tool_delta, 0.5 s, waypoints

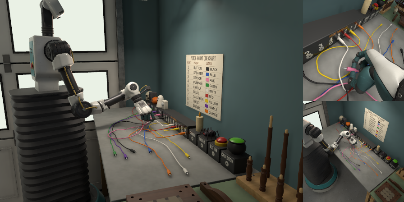R -21 385 1325, 16 96 24, 55 11 -83, 0, tips 19 35 106, 22 55 107, 6 45 63, -10 43 56, -22 42 51. Base. Camera 419, 0 19 98, 100 2 0

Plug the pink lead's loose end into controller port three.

R549507526497502533500t501512494i499489494m500500500r500500500l501499501 B500500500
